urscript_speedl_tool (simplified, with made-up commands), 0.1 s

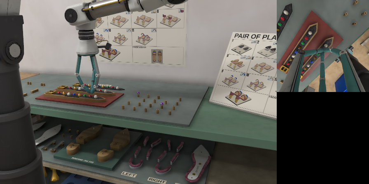R -198 301 999, 0 100 0, -22 0 -98, 0, tips 0 -4 199, 5 3 200, -6 1 200. Base. Camera 361, -1 30 95, 100 3 0

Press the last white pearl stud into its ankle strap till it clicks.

speedl(in_tool([0.018, -0.001, 0.022, 0.00, 0.00, 0.00]), a=5)
rq_move(255)
set_thumb([0.000, 0.000, 0.000])
set_index([0.017, -0.001, 0.016])
set_middle([0.000, 0.000, 0.000])
set_base([0.000, 0.000, 0.00])
